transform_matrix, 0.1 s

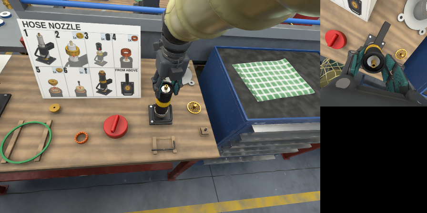R 718 -431 187, 1 0 -100, 4 -100 0, 54. Camera 402 -284 599, 50 -22 -84, -24 -96 11
matrix: 0.999 0.042 0.006 0.718 0.042 -0.999 -0.003 -0.431 0.006 0.003 -1.000 0.187; gripper: 0.054

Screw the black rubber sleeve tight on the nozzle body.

matrix: 0.999 0.038 0.005 0.716 0.039 -0.999 -0.012 -0.431 0.005 0.013 -1.000 0.187; gripper: 0.049
